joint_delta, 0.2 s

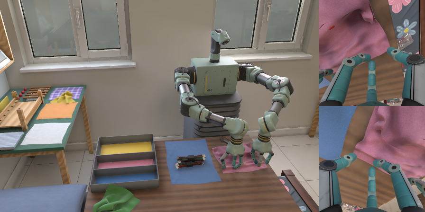R joints 86 9 -91 60 -124 102 108, 609 -46 37, 0 2 -100, -2 100 2, 32, tips 0 -49 146, 10 6 147, -10 6 146. L joints 100 12 -122 65 -89 79 119, 607 92 37, 0 -1 -100, -10 100 -1, 32, tips 0 49 147, 10 -6 146, -10 -6 147. Torso joints 241. Base. Camera 1656 -543 973, -88 10 -47, 12 99 -2

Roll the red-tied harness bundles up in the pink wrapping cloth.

R487498499497495488505499t500500500i500500500m500500500 L491496488500508479509499t500500500i500500500m499499500 B500500500
